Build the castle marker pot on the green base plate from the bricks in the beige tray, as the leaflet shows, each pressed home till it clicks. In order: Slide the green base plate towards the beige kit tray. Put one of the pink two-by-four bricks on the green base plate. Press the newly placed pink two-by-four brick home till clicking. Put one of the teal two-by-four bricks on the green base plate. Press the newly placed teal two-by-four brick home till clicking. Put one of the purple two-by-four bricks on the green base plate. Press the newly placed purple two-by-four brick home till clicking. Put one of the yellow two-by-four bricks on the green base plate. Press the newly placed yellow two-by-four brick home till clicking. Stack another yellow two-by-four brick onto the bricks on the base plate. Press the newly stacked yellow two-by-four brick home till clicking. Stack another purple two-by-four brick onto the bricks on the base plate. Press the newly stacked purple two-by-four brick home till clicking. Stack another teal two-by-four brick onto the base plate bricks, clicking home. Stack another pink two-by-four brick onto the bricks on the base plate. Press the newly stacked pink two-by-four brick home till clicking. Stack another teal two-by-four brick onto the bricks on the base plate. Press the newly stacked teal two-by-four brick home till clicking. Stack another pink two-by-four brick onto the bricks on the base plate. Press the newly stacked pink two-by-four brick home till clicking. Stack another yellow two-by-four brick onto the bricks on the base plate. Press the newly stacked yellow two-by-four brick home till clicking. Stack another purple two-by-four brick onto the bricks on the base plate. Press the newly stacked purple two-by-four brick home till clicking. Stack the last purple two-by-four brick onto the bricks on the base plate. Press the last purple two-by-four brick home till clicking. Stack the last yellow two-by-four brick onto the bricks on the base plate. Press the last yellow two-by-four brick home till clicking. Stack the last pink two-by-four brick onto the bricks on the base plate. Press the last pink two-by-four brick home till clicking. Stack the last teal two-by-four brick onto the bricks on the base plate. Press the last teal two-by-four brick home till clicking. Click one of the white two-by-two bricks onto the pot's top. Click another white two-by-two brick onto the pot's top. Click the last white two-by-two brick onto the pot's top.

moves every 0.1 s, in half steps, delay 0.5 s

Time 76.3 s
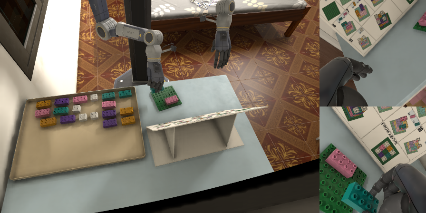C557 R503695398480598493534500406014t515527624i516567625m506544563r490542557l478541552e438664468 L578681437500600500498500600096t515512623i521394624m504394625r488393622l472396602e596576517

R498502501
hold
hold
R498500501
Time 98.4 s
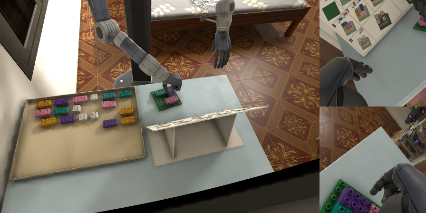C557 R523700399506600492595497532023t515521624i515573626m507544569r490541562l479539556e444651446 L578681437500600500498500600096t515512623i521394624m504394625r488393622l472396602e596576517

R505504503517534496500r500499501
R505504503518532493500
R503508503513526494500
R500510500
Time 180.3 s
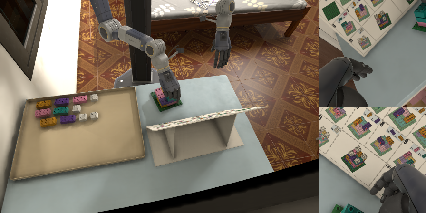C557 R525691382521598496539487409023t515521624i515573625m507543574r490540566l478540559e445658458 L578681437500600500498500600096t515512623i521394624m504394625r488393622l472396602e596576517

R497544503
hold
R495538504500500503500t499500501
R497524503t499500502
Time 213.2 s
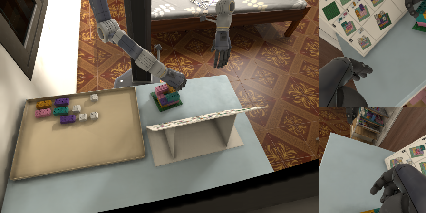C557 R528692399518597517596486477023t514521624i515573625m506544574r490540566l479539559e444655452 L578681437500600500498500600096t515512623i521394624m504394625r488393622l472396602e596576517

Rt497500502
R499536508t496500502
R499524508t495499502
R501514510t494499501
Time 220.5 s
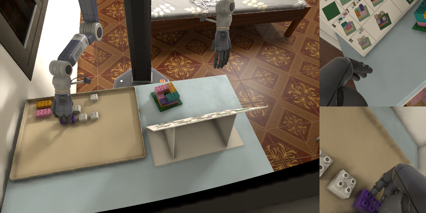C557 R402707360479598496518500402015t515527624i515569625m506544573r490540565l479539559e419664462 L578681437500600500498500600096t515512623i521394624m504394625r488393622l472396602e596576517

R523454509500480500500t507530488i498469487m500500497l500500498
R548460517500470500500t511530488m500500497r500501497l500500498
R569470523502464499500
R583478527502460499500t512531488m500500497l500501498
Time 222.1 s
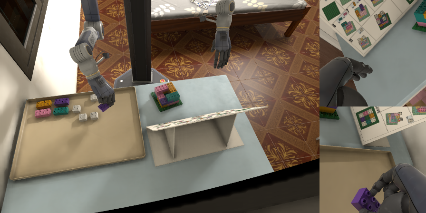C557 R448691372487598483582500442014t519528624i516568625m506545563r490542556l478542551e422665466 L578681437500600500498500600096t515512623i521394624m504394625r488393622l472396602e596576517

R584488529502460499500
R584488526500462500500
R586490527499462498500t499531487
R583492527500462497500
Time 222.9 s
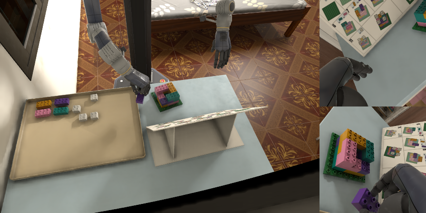C557 R487687383499598479600501497014t519528624i515568625m506545563r490543556l478542551e428661456 L578681437500600500498500600096t515512623i521394624m504394625r488393622l472396602e596576517

R523506509500478500500
R511508507502488499500
R503508503
R498506501t500531487
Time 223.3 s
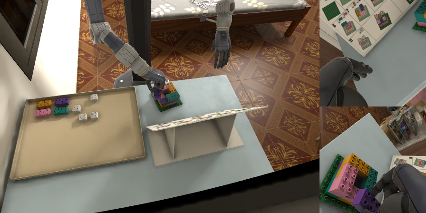C557 R504686388505598480597501526014t517528624i515568625m506545563r490543556l478542551e435656449 L578681437500600500498500600096t515512623i521394624m504394625r488393622l472396602e595576517

R497504503
R497502503
hold
hold
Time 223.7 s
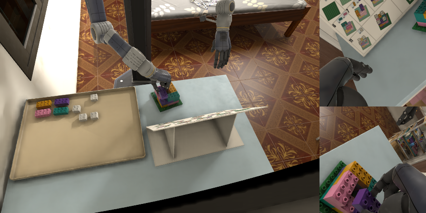C557 R509688389508598481592500540014t517528624i515568625m506545563r490543556l478542551e438652445 L578681437500600500498500600096t515512623i521394624m504394625r488393622l472396602e595576517

R496508501493500495500
R496514501489500491500
R497516503
R498516504497500497500
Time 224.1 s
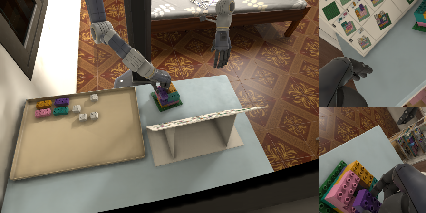C557 R509689389508598481592500539014t515528624i515568625m506545563r490543556l478542551e438652445 L578681437500600500498500600096t515512623i521394624m504394625r488393622l472396602e595576517

R499518506
R499514506
R498510504
R498508504
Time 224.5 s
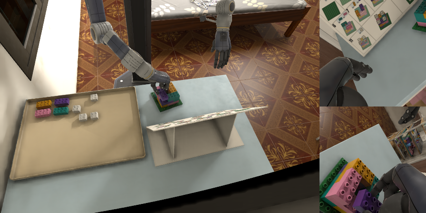C557 R509691389512597477592498539014t514528624i515568625m506545563r490543556l478542551e437654447 L578681437500600500498500600096t515512623i521394624m504394625r488393622l472396602e595576517

R498506501
R498508501
R498510501
R497516503
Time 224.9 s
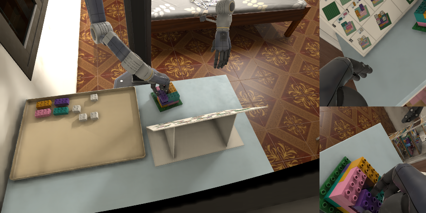C557 R509694389512596477592498539014t514528624i515568625m506545563r490543556l478542551e436655449 L578681437500600500498500600096t515512623i521394624m504394625r488393622l472396602e595576517

R497524503
R497530503
R497530503t504532488
hold
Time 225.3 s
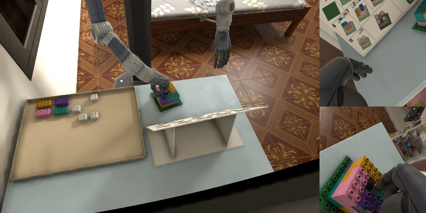C557 R509696390512596477592498539014t514528624i515568625m506545563r490543556l478542551e436656449 L578681437500600500498500600096t515512623i521394624m504394625r488393622l472396602e595576517

R497518503
R497512503
R497508503
R497504503
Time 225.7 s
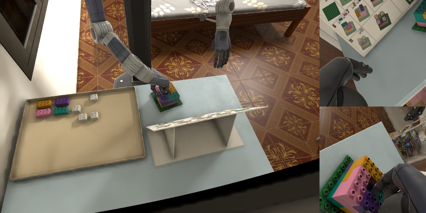C557 R509697390513596476592497539014t514528624i515567625m506545563r490543556l478542551e436656450 L578680437500600500498500600096t515512623i521394624m504394625r488393622l472396602e596576517

hold
hold
Rt503525491i504477492
Rt501509498i501492498
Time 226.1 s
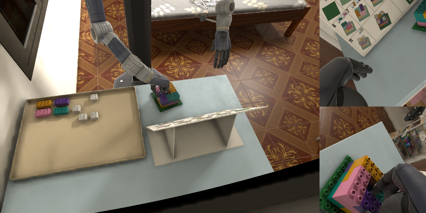C557 R509697390513596476592497539014t514527624i515567624m506545563r490543556l478542551e436656450 L578681437500600500498500600096t515512623i521394624m504394625r488393622l472396602e596576516

Rt500499500i500501500
Rt500498500i500502500
Rt500497500i500503500
R498502501t500497500i500503500
Rt500497500
Rt500496500i500501500m500499503r500499502l500499501
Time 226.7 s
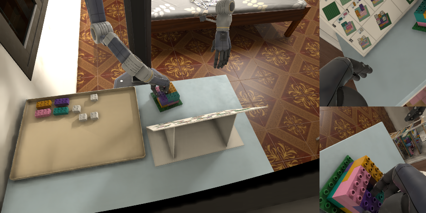C557 R509697390513596476592498539014t514527624i515568625m506545563r490543556l478542551e436656449 L578681437500600500498500600096t515512623i521394624m504394625r488393622l472396602e596576517

R497494503t501497500m500499506r500500504l501498505
R498472501r500499505l500499504
R500452500500502500500m500500506r500499503l501498504
R503460497509510498500i500500501m500500506r500497504l500499504
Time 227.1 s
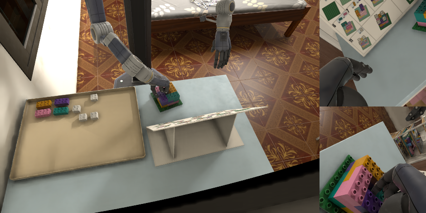C557 R509698390512596477592498539019t514524624i515571625m506545563r490543556l478542551e436656450 L578681437500600501498499600096t515512623i521394624m504394625r488393622l472396602e596576517

R509482495519520497500l501499504
R512494493522526498500r500498503l500501503
R512494493522526498500t500500501r500500502l501500502
R510494494520526496500m500500501
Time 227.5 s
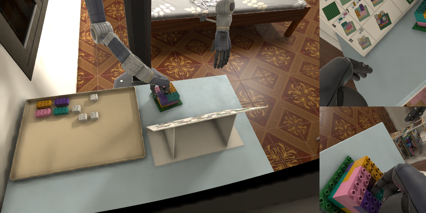C557 R509695390512596477592498539023t515521624i515572625m506544568r490542560l478540554e436656449 L578681437500600500498500600096t515512623i521394624m504394625r488393622l472396602e595575517

R510498494520526496500r500501501
R509498492520526496500t500501500r500501501
R508500491520526496500
R508502491522526498500
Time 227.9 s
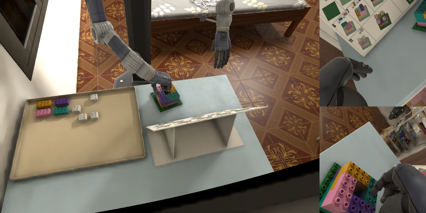C557 R511690389511598486596493527023t515520624i515573626m506544573r490539564l479539558e438654447 L578681437500600500498500600096t515512623i521394624m504394625r488393622l472396602e595575517

R509504492522524498500
R509504492520526496500
R506504495519524497500
R503508497512514498500
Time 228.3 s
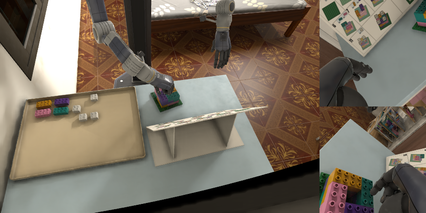C557 R514690387512599499599488506023t515520625i515573626m506544574r490540565l479539560e440652446 L578681437500600500498500600096t515512623i521394624m504394625r488393622l472396602e595576517

R500514500
R497520503
R497526503
R497536503500500500500
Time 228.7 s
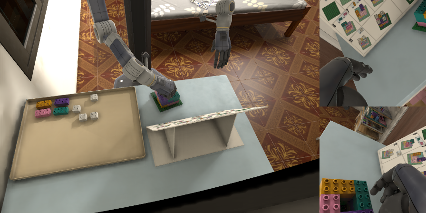C557 R516691385516598513598486484022t515521625i515573626m506544574r490540566l479539560e442651445 L578681437500600500498500600096t515512623i521394624m504394625r488393622l472396602e595576517

R497544505
R498544507t497499500
Rt495499501
R501530510t494498501
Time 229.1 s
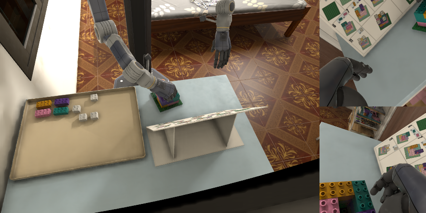C557 R517693385518597517596486477022t516521625i515573626m506544574r490540566l479539560e442651445 L578681437500600500498500600096t515512623i521394624m504394625r488393622l472396602e595575517

R499518511
R499508508t493498501
R498498507
R497484505
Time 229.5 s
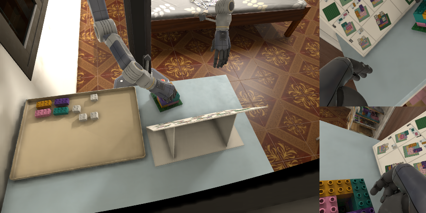C557 R517693384518597516596486477021t519522624i515573626m506544574r490540566l479539560e443649444 L578680438500600500498500600096t515512623i521394624m504394625r488393622l472396602e596576516

R491470502499502498500
R473462496495516504500t501500500
R452466493494528508500t503501500
R445472491493534511500
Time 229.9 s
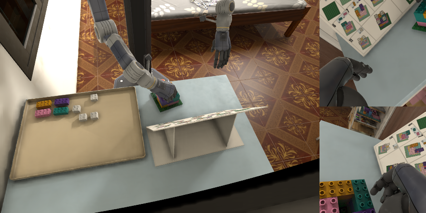C557 R517693385517597517596487477022t516521624i515573626m506544574r490540566l479539560e443650444 L578681437500600500498500600096t515512623i521394624m504394625r488393622l472396602e596576517

R447480490495534512500t502501500
R468488493496520508500
R489496499
hold
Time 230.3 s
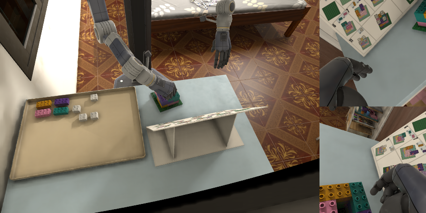C557 R515688384517597515595488472024t512520625i515573626m506544574r490540566l479539560e441652446 L578681437500600501498499600096t515512623i521394624m504394625r488393622l472396602e595575517

R498500501500500500500
R496498501500502500500
R481498503498510504500
R464498504497518505500
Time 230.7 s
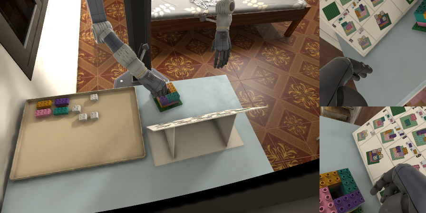C557 R505684382512599508588493452023t514521625i515573626m506544574r490540566l479539560e437657451 L578681437500600500498500600096t515512623i521394624m504394625r488393622l472396602e595575517

R443500503495520507500
R422500503496520508500
R405502501498520507500
R395504502498520507500
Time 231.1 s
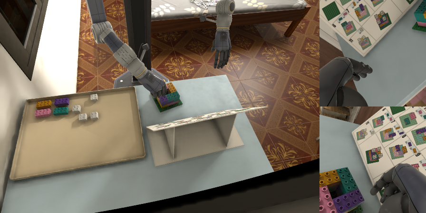C557 R504684382512599508587494452023t515521625i515573626m506544574r490540566l479539560e436657451 L578681437500600501498499600096t515512623i521394624m504394625r488393622l472396602e595575517

R390508503496520508500
R392510502496522508500
R392510502496522508500
R392512502496520508500
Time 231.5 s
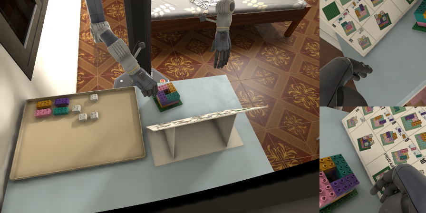C557 R493684382507600504580497440023t515521625i515573626m506544574r490540566l479539560e432661457 L578681437500600500498500600096t515512623i521394624m504394625r488393622l472396602e595575517

R392512502496520508500
R392512502496520508500
R390514503496520508500
R389514501498522507500
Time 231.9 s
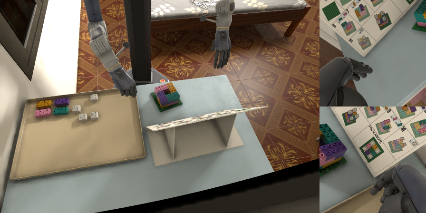C557 R469685382503600501569499428023t515521625i515573626m506544574r490540566l479539560e426665466 L578681437500600500498500600096t515512623i521394624m504394625r488393622l472396602e595575517

R392512502498522507500
R392512502496520508500
R392512502498520510500
R392512502496522508500
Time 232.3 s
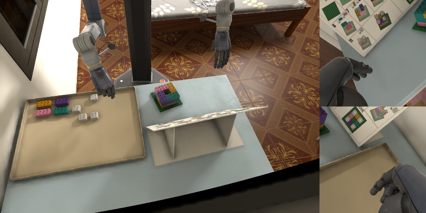C557 R445688383497600498557500418023t515521625i515573626m506544574r490540566l479539560e423667474 L578681437500600500498500600096t515512623i521394624m504394625r488393622l472396602e596575517

R392514499496522508500
R395516502496520508500
R405516501496520508500
R420518501496520508500
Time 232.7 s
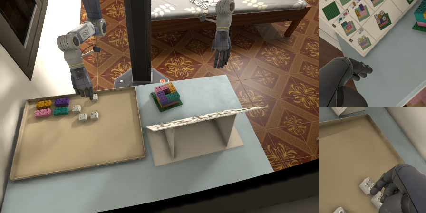C557 R421691383491600497543501410023t515521625i515573626m506544574r490540566l479539560e421668478 L578681437500600500498500600096t515512623i521394624m504394625r488393622l472396602e596575517

R444518502498518507500
R467518501497512505500
R484514500497506503500
R494510502
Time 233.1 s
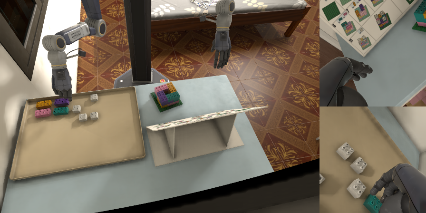C557 R398694384485599497528501404023t515521625i515573626m506544574r490540566l479539560e420668477 L578681437500600500498500600096t515512623i521394624m504394625r488393622l472396602e596575517

R500508503
hold
R500502500
R498502501
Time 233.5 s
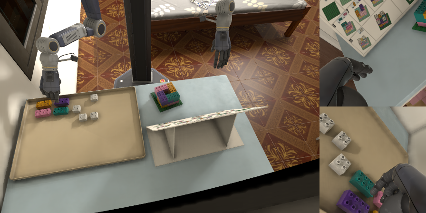C557 R385698384480598497516500401023t515521625i515573626m506544574r490540566l479539560e420668477 L578681437500600500498500600096t515512623i521394624m504394625r488393622l472396602e596575517

hold
hold
hold
R492492499
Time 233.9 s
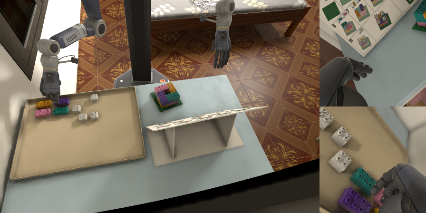C557 R384700384479598497515500401023t515521625i515573626m506544574r490540566l479539560e420668478 L578681437500600500498500600096t515512623i521394624m504394625r488393622l472396602e596575517

R487488497
R490494498
R494504499
R497506503
R498504501
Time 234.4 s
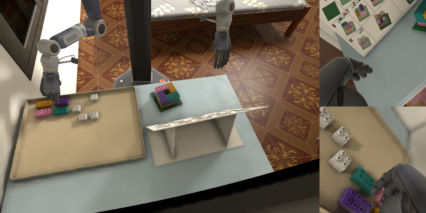C557 R384700384479598497515500401023t515521625i515573626m506544574r490540566l479539560e420668478 L578681437500600500498500600096t515512623i521394624m504394625r488393622l472396602e596576517

R498502501
R498502501
hold
hold
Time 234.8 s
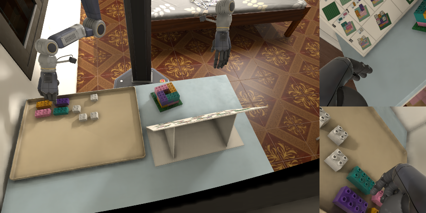C557 R382700383479598497515500401023t515521625i515573626m506544574r490540566l479539560e419668477 L578681437500600500498500600096t515512623i521394624m504394625r488393622l472396602e596576517

hold
R500510503
R500522503
R500526503
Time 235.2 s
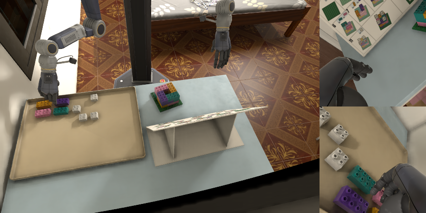C557 R382700383479598497515500401023t515521625i515573626m506544574r490540566l479539560e419668477 L578681437500600500498500600096t515512623i521394624m504394625r488393622l472396602e596575517

R498522501
R498516501
R498510501
hold
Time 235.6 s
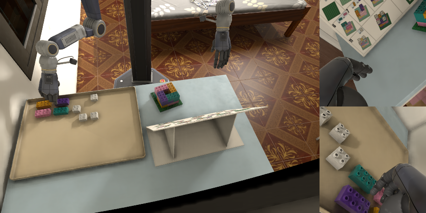C557 R382702383479598497515500401023t515521625i515573626m506544574r490540566l479539560e419668477 L578681437500600500498500600096t515512623i521394624m504394625r488393622l472396602e596575517

hold
hold
Rt500506500i500493500
hold
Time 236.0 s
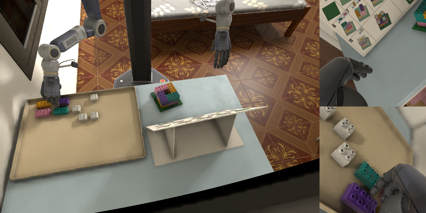C557 R382707383479598497515500401023t515521625i515573626m506544574r490540566l479539560e420668478 L578681437500600500498500600096t515512623i521394624m504394625r488393622l472396602e596575517

Rt500506500i500493500
Rt501502499i501496499
Rt501514496i502485495m500500499r500500499l500500499
Rt503526491i505473490m500500497r500500497l500500497
Rt504535487i506467486l501500497
Rm500500497r500500497
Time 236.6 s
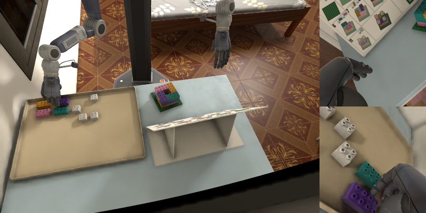C557 R382707383479598497515500401017t515524625i515569626m506544574r490540566l479539560e420668478 L578681437500600500498500600096t515512623i521394624m504394625r488393622l472396602e596576517

R498492501m500500497r500500497l501501497
R498476501m500500497
R511460504m500500497r500500497
R531452506500496500500m500500497r500500497l500500498
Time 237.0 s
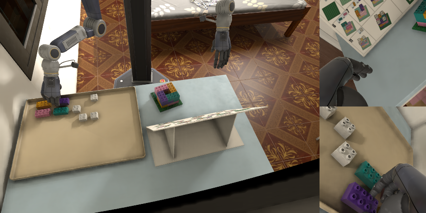C557 R382707383479598497515500401014t515526624i516566625m507544572r490540564l479539558e420668478 L578681437500600500498500600096t515512623i521394624m504394625r488393622l472396602e596576517

R556456511
R582466514500494500500m500500497r500501497l500500498
R599478516500494500500
R603486518502494499500
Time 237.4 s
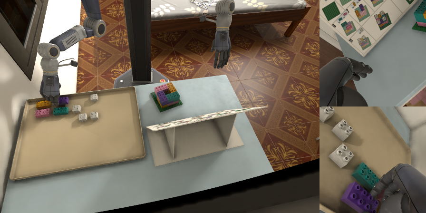C557 R383703383479598497515500401014t515526624i515566625m507544569r490540561l479540555e420668478 L578681437500600500498500600096t515512623i521394624m504394625r488393622l472396602e596576517

R603490518502494499500t503533487m500501498r499501499l500501499
R603490518500494500500
R603490518500494500500
R602490516500494500500r500502499l500501499
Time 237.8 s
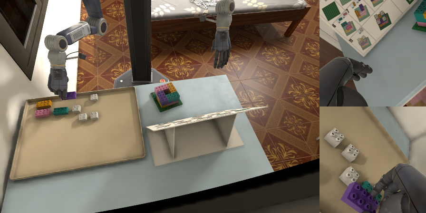C557 R397695385479598496518500402014t515526624i515566625m507544565r490541558l479540553e421669481 L578681437500600501498499600096t515512623i521394624m504394625r488393622l472396602e596576517

R602490519502494499500
R602490519502494499500
R602490516500494500500
R602490516500494500500
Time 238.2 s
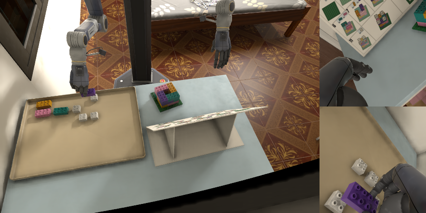C557 R420693388479598495523500403014t515526624i515566625m507545563r490542556l478541551e422669487 L578681437500600501498499600096t515512623i521394624m504394625r488393622l472396602e596576517

R603490518500494497500
R603490518500494497500
R602490519500494500500
R602490519500494500500
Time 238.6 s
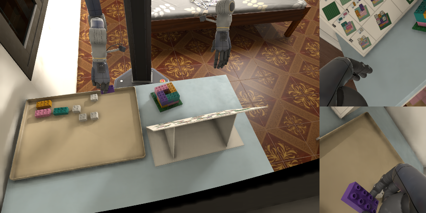C557 R443691392479598495527501404014t515526624i515566625m507545563r490543556l478542551e422669487 L578681437500600500498500600096t515512623i521394624m504394625r488393622l472396602e596576517

R602490516499494498500
R602488516499494498500
R602490519500494500500
R602490519502494499500
